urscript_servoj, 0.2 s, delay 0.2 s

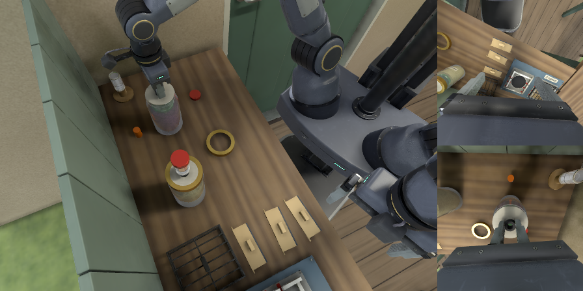R joints 14 20 -8 82 -17 71 -4, 456 -426 182, 0 0 -100, -23 -97 0, 23. L joints -25 17 1 82 -18 90 28, 427 126 310, 0 0 -100, 0 100 0, 110. Torso joints 503. Base. Camera 662 9 764, -32 -31 -90, -72 70 1
servoj([0.2471, 0.3525, -0.1451, 1.4251, -0.2885, 1.2464, -0.0678]) # right
rq_move(202) # right
servoj([-0.4377, 0.3003, 0.0233, 1.4340, -0.3188, 1.5690, 0.4873]) # left
rq_move(0) # left
set_torso([0.503])
set_base([0.000, 0.000, 0.0000])

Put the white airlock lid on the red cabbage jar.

servoj([0.2475, 0.3533, -0.1452, 1.4280, -0.2886, 1.2430, -0.0677]) # right
rq_move(177) # right
servoj([-0.4378, 0.3006, 0.0234, 1.4331, -0.3189, 1.5698, 0.4873]) # left
set_base([0.000, 0.000, 0.0003])
